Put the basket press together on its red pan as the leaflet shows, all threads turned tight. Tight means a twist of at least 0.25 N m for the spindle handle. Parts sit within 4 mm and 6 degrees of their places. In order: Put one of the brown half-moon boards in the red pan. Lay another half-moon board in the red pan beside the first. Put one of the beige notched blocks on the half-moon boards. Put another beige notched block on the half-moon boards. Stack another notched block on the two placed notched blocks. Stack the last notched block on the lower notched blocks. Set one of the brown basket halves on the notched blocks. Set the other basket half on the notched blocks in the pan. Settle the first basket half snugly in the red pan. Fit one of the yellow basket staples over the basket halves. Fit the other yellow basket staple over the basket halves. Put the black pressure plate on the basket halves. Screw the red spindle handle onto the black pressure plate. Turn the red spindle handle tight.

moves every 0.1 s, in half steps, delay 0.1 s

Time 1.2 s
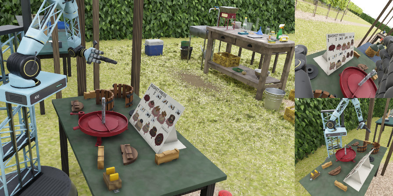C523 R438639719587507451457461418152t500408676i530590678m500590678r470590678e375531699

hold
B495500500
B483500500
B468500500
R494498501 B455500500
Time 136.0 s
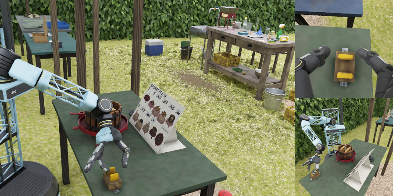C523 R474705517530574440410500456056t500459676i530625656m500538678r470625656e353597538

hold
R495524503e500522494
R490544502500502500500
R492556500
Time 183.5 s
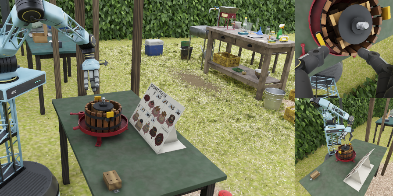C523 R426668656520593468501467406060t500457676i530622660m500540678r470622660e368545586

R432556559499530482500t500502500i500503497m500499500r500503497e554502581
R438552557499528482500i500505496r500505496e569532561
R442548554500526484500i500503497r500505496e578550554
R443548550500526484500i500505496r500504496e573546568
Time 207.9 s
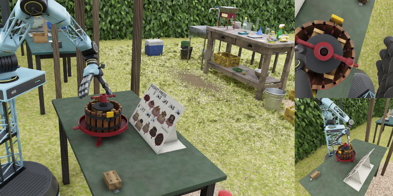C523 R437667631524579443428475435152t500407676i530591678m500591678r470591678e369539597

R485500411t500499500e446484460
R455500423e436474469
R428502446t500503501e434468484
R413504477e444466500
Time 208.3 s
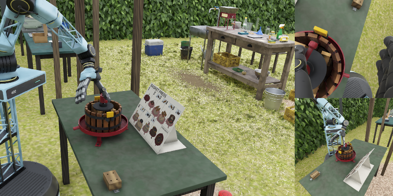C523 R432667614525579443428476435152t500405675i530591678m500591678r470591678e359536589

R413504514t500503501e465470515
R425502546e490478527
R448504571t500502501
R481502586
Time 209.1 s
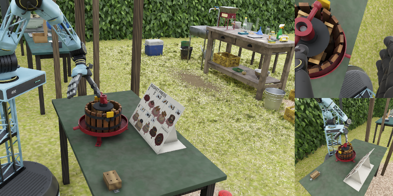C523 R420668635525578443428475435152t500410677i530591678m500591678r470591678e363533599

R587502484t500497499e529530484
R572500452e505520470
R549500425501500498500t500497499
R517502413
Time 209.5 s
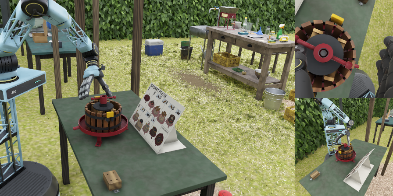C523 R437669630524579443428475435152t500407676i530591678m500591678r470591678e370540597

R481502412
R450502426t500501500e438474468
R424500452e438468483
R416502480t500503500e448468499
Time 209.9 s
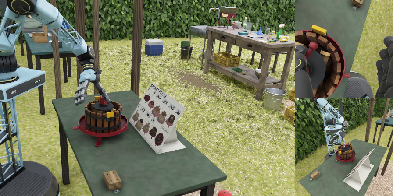C523 R431669613525579444428476435152t500405675i530591678m500591678r470591678e360537589

R424502509t500503501e468474512
R442502523e486484518
R461502526e500492516
R478502520
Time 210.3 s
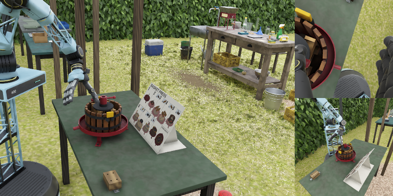C523 R417670615525578443428476435152t500408676i530591678m500591678r470591678e352531590

R490502511
hold
R500500500
hold
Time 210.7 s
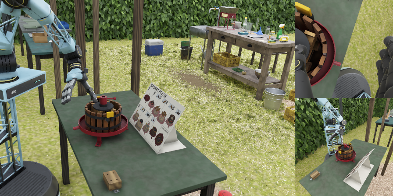C523 R415670617525579443427476435152t500407676i530591678m500591678r470591678e352530592

R499500502
R497500505
R496500507
R494500510
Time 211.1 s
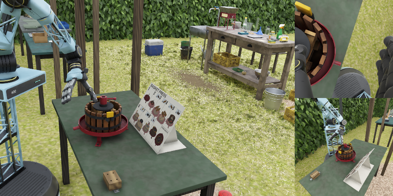C523 R415670618525579443427476435152t500408676i530591678m500591678r470591678e352530592

R494500510t500500501
R494502510
R494502510
R497500511
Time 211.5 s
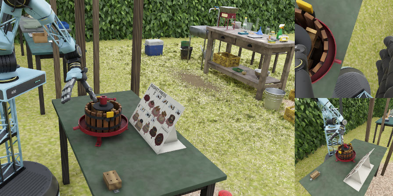C523 R414670620525579443427476435152t500406676i530591678m500591678r470591678e353530593

R497500511t500501500
R497500511
R497502511
R497502513
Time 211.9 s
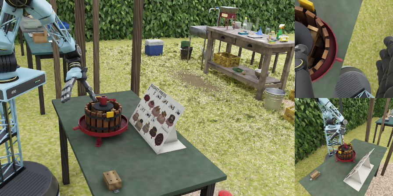C523 R413670622525579443427477436152t500409677i530591678m500591678r470591678e354530594

R499502513t500498498
R500500498t500497498
hold
Rt500495497
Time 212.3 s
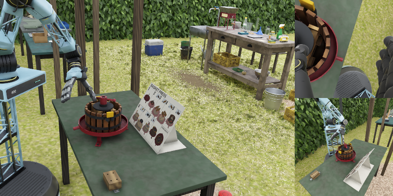C523 R413670622525579443427477436152t500409676i530591678m500591678r470591678e354530595

Rt500496498
hold
hold
R501502504499498502500t500496499
R503502505499496502500
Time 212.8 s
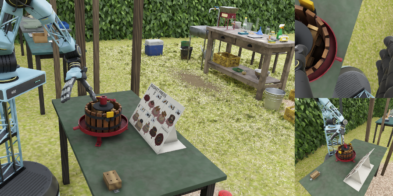C523 R413670622525579443427476436152t500408676i530591678m500591678r470591678e354530595

R502502508
R500502508
Rt500496498
hold
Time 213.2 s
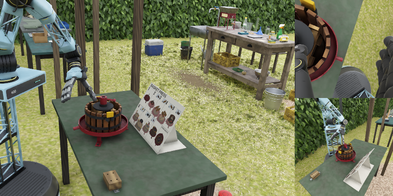C523 R413670623525579444427477435152t500408677i530591678m500591678r470591678e354530595

hold
R504500493
R507494480t500495497
R509470477
R502444485498498499500t500501500
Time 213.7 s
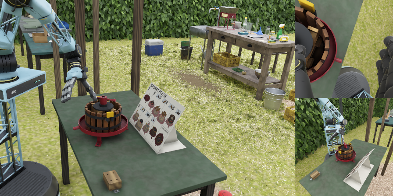C523 R414669620525579444428476435152t500405675i530591678m500591678r470591678e353530594

R490428502499498490500t500503501e415446532
R481428515502498483500e402442544
R478440518503498481500t500502501e406448551
R480454520503498481500t500501501
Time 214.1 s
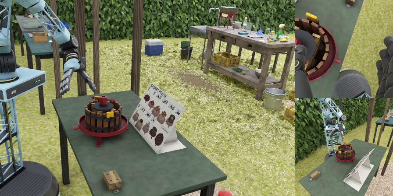C523 R412654621532577445427482434152t500407675i530591678m500591678r470591678e336519600

R485468514502498485500
R490478509502500491500
R495488505501500496500
hold
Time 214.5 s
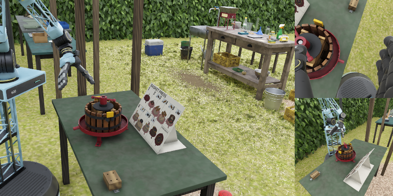C523 R410647624540574446426491433152t500407676i530591678m500591678r470591678e322512609

hold
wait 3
R500502498
hold
hold
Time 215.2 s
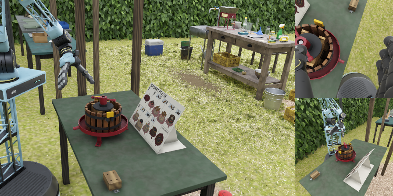C523 R409648624540574446427491433152t500407676i530591678m500591678r470591678e322512609

hold
hold
hold
hold
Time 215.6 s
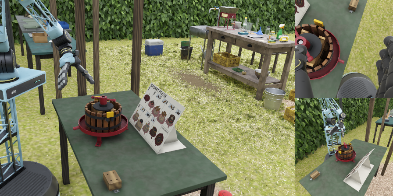C523 R409648624540574446427491433152t500407676i530591678m500591678r470591678e322512609

hold
hold
hold
hold
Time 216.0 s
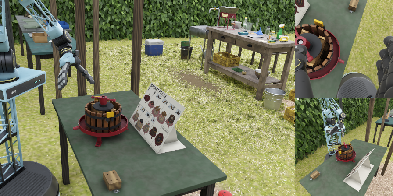C523 R409648624540574446427491433152t500407676i530591678m500591678r470591678e322512609

done
